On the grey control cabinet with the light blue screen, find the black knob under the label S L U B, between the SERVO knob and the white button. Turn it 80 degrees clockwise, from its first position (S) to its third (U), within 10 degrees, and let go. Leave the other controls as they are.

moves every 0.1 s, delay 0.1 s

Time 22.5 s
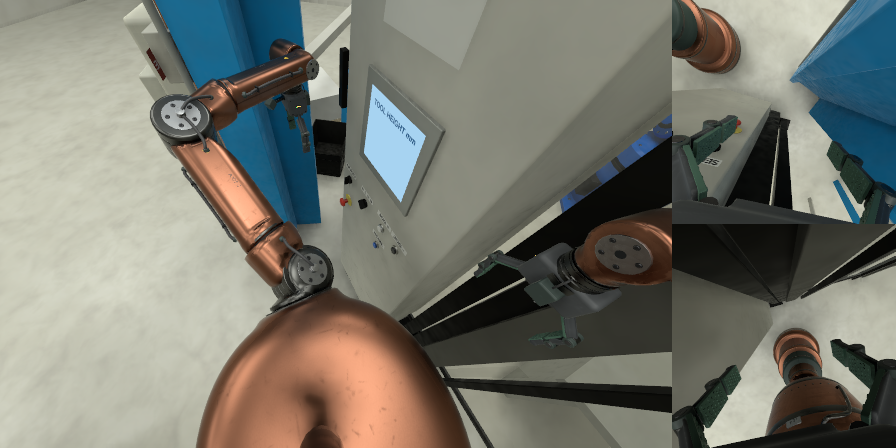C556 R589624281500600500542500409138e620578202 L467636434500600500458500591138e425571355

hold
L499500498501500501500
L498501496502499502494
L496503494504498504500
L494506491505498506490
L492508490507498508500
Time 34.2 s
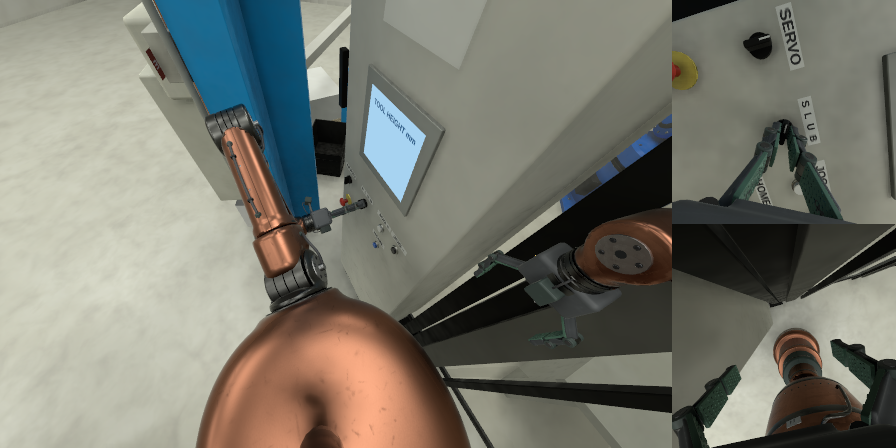C556 R589624281500600500542500409138e620578202 L521666380592500540520413454009e441584372

hold
hold
hold
hold
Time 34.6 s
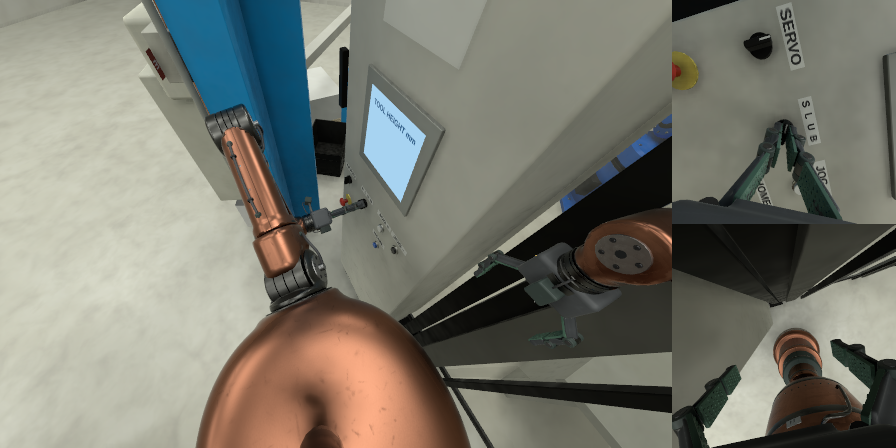C556 R589624281500600500542500409138e620578202 L521666380592500540520413454009e441583372

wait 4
L499499498502500501500
L499499498504500502500
L499499498507500503500
L499499498509500504500
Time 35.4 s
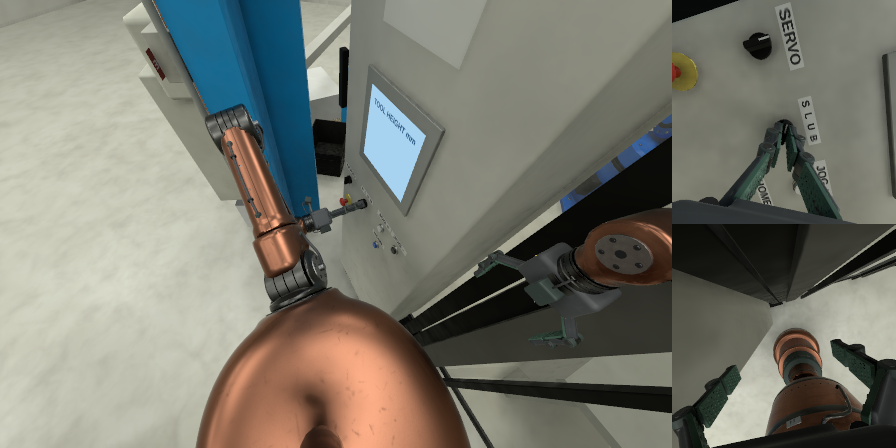C556 R589624281500600500542500409138e620578202 L521666380592500540521415452009e441583372

L499499498513500505500
L500499498516500507500
L500499498519500508500
L500499498520500509500
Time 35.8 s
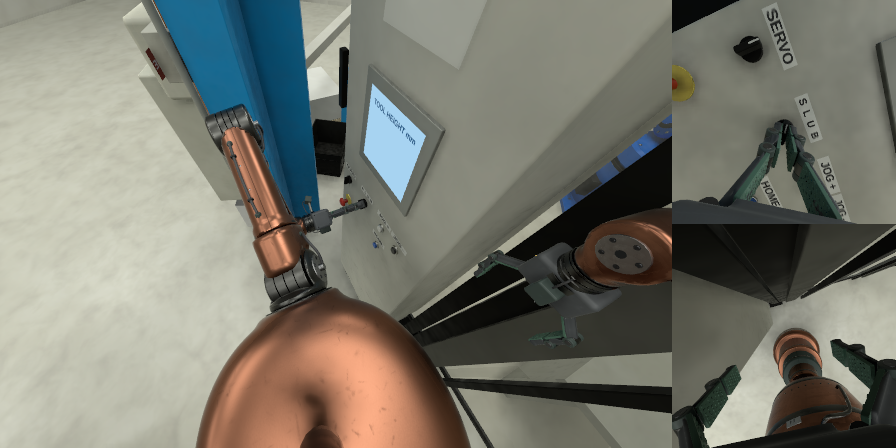C556 R589624281500600500542500409138e620578202 L521666380592500540525422442009e441583372

L500499498521500509500
L500499498521500509500
L500499498522500510500
L500499498522500510500
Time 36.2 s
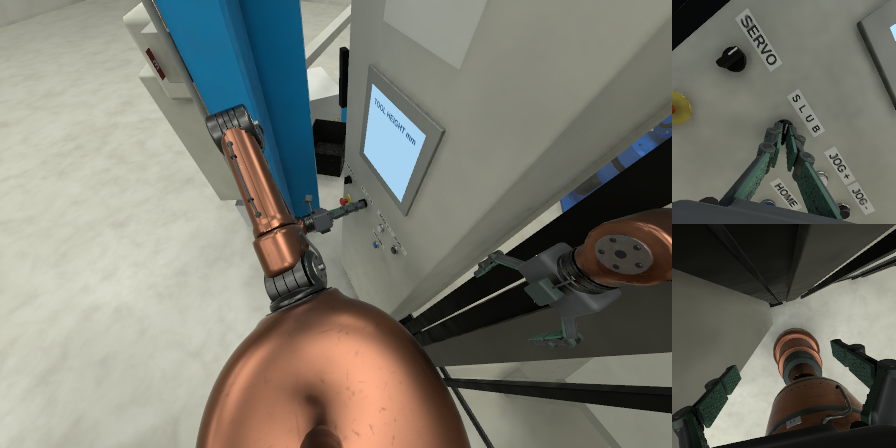C556 R589624281500600500542500409138e620578202 L521666380592500540531439427009e441584372

L499499498522500510500
L499499498522500510500
R500499499 L499499498522500510500
L499499498522500510500
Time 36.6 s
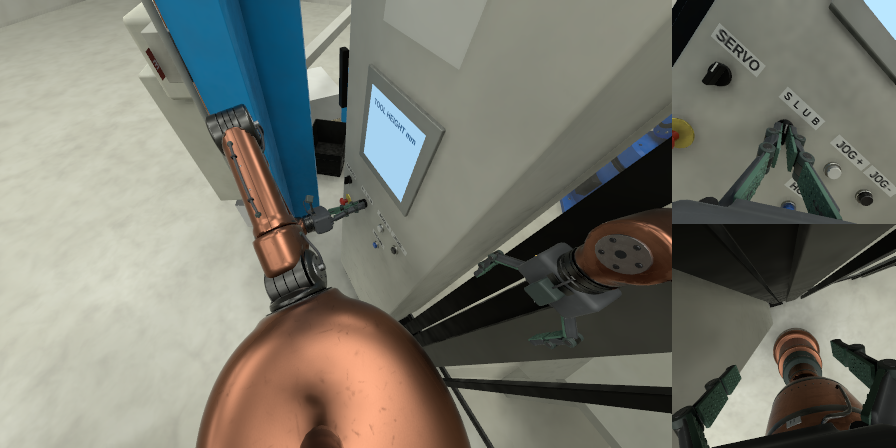C556 R589624281500600500542500409138e620578202 L521666380592500540537460416009e441584372

L499499498521500510500
L499499498521500510500
L500499498521500510500
L500499498522500510500
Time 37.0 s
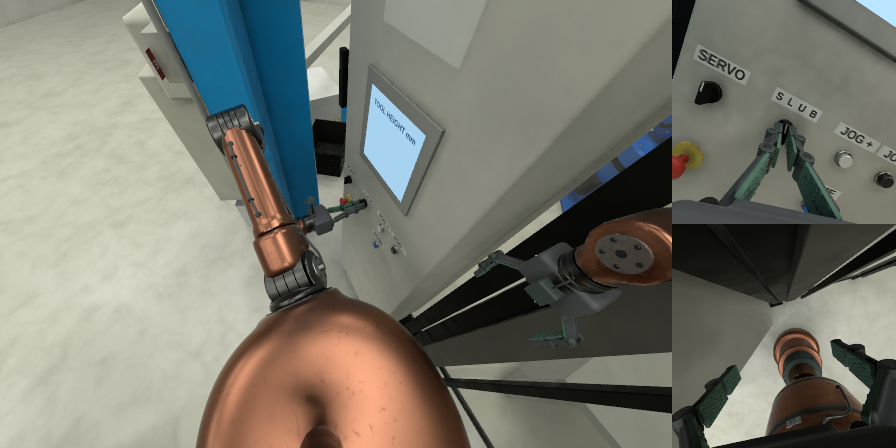C556 R589624281500600500542500409138e620578202 L521666380592500540540483410009e441584372

L500499498522500510500
L500499498522500510500
L499499498521500510500
L499499498520500509500
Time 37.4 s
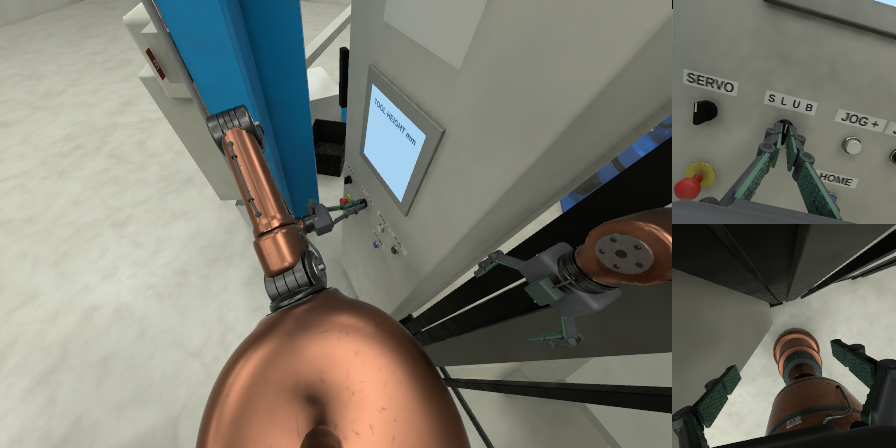C556 R589624281500600500542500409138e620578202 L521666380592500540540508409009e441584372

L499499498517500508500
L499500498515500507500
L500500498512500506500
L500500498509500505500
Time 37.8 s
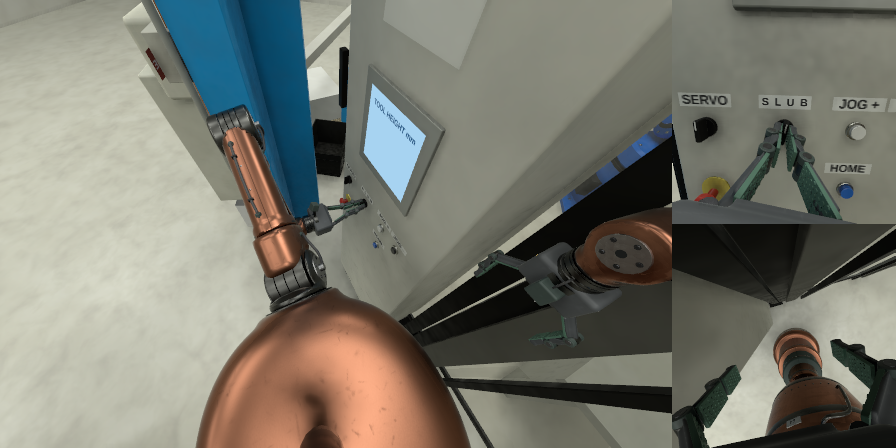C556 R589624281500600500542500409138e620578202 L521666380592499540539527412009e441584372

hold
hold
hold
hold
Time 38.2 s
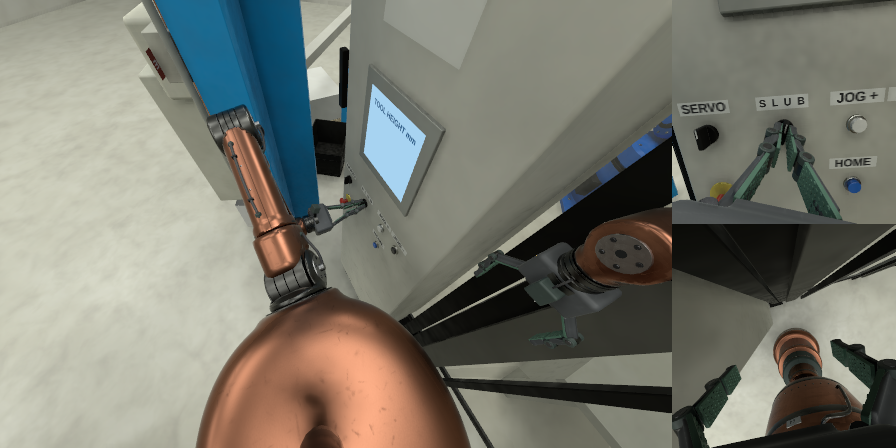C556 R589624281500600500542500409138e620578202 L521666380592499540538534414009e441584372

L500499499500500500500
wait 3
L500499499500500500522
hold
hold
L500500500
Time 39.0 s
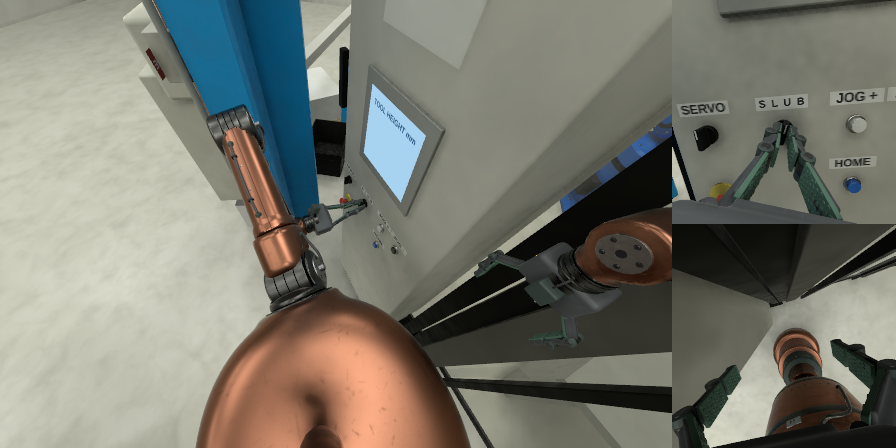C556 R589624281500600500542500409138e620578202 L521666380592499540538534414022e441584372

hold
hold
L500500499500500500514
L498500498
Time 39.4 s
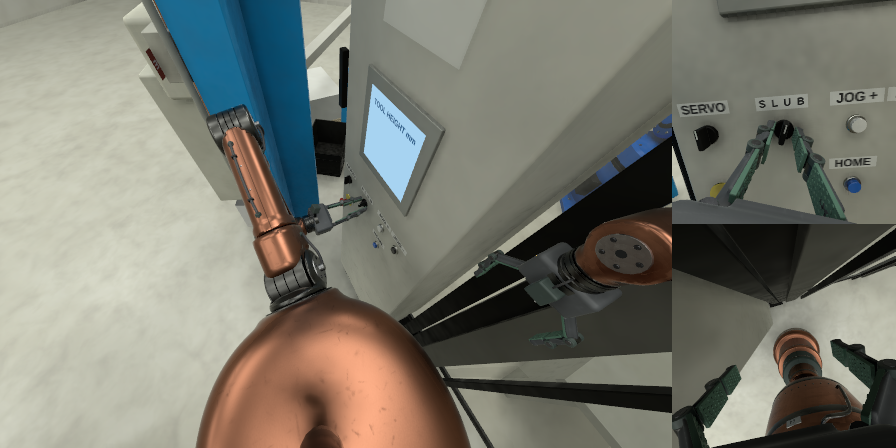C556 R589624281500600500542500409138e620578202 L521666380592499540538534414033e441584372

L495500496500500501527
L490499494
L486499492500500500528
L482499491
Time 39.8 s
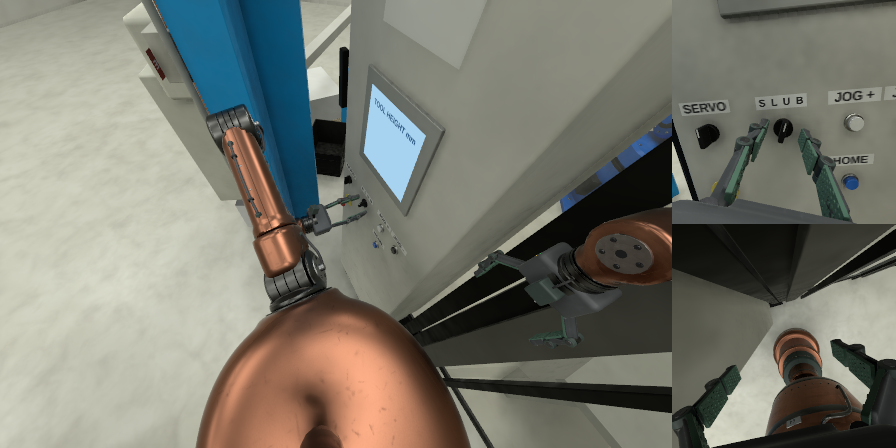C556 R589624281500600500542500409138e620578202 L519666378592500540538534414061e441583372

L478500490500500500524
L475500489
L474500488500500500519
L473499488
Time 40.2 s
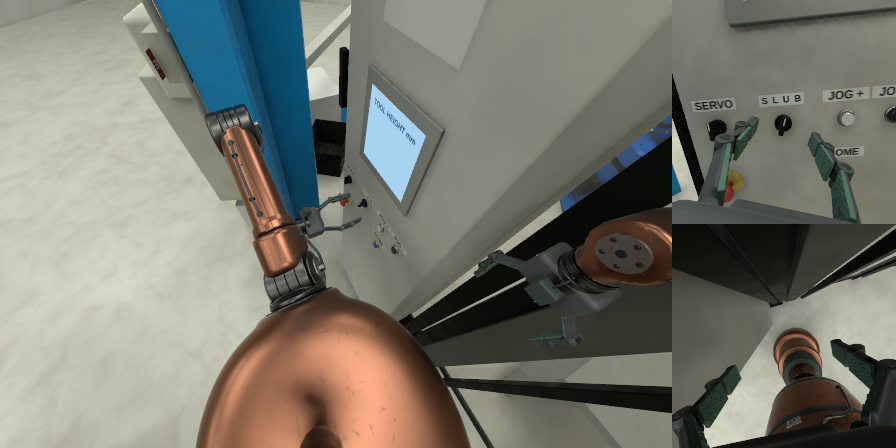C556 R589624281500600500542500409138e620578202 L511666375592500540538534414092e440583372

L473499488500500500523
L474499488
L475499489500500500520
L478499490
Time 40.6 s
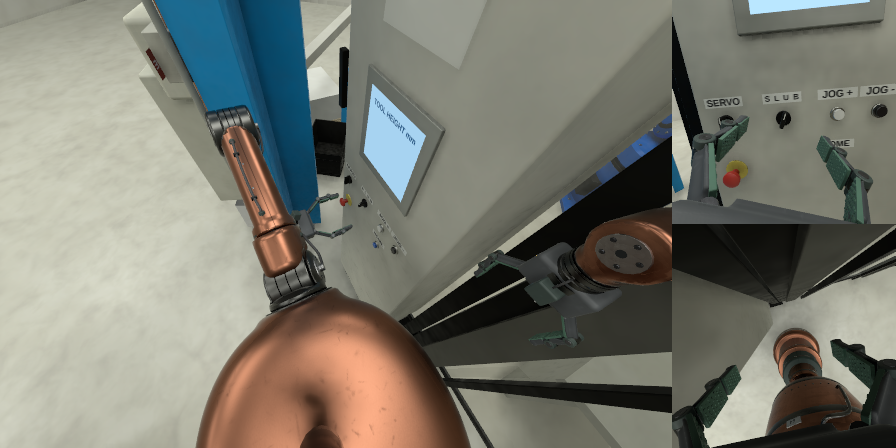C556 R589624281500600500542500409138e620578202 L504666372592500540537534414115e440583371

L481500491500500500523
L486499493
L489500494
hold
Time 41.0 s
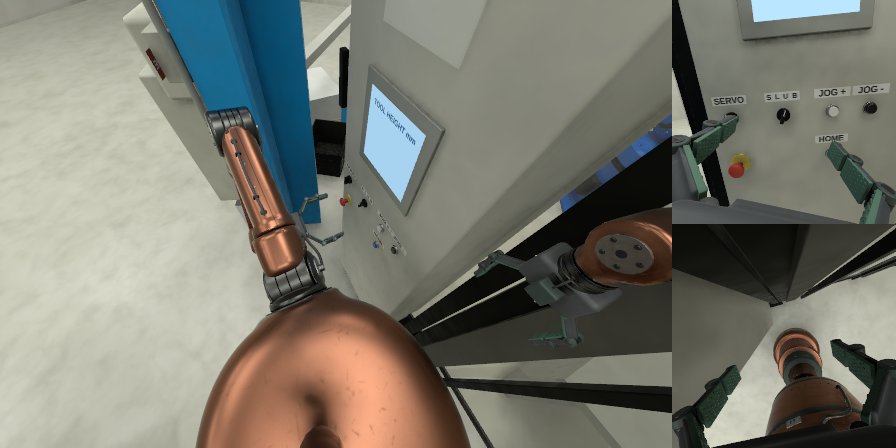C556 R589624281500600500542500409138e620578202 L499666370592501540537534414138e440583372

hold
hold
hold
hold
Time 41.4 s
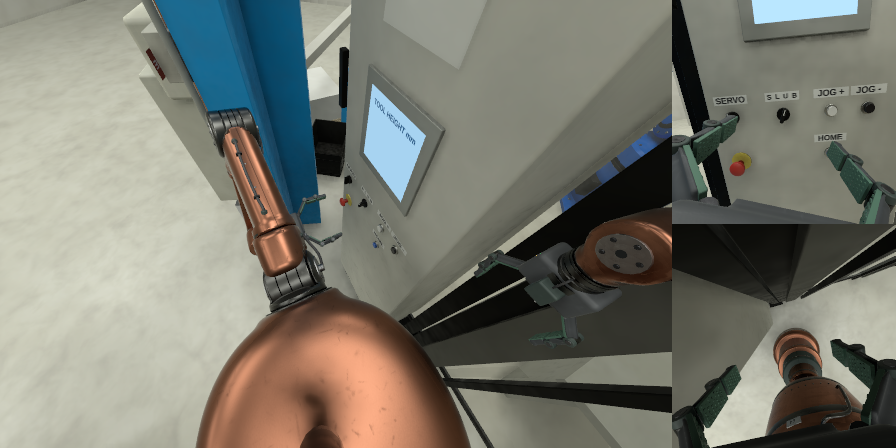C556 R589624281500600500542500409138e620578202 L498666369592500540537534414138e440584372

hold
hold
hold
hold
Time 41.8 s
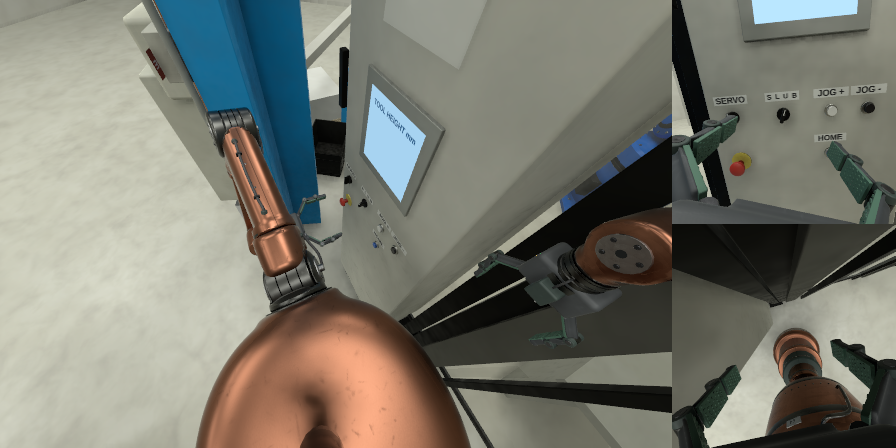C556 R589624281500600500542500409138e620578202 L498666369592500540537534414138e440584372

hold
hold
hold
hold
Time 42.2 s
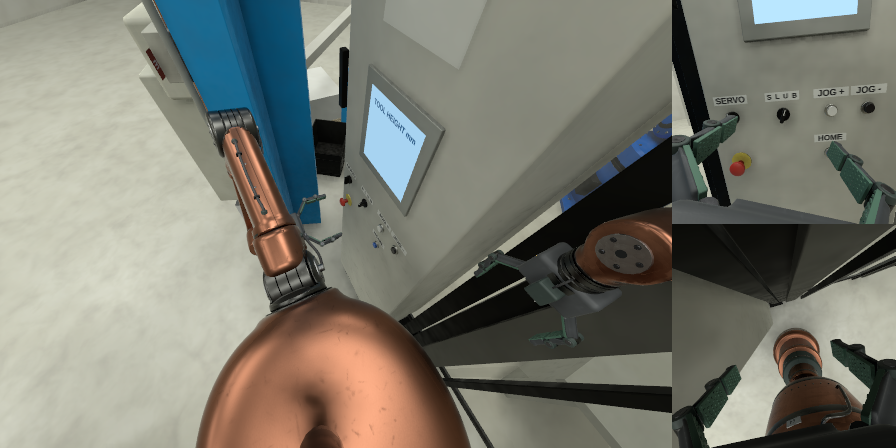C556 R589624281500600500542500409138e620578202 L498666369592500540537534414138e440584372

done
